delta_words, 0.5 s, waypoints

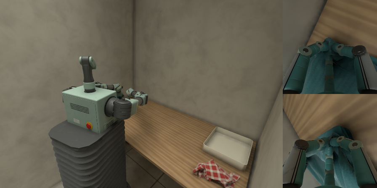R -101 652 1414, 0 78 62, -38 58 -72, 3, tips 0 -11 143, 7 4 142, -9 3 143. L -265 652 1579, -1 78 63, 99 -8 11, 5, tips 0 12 144, 9 -3 144, -7 -6 143. Base. Camera 1531, 1 36 93, 100 -2 0

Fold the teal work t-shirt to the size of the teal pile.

R right 0 tipaway 0 open 11t500493502i507504503m494505503 L down 1 tipaway 0 open 19t500507503i508493502m488496504 B500500500
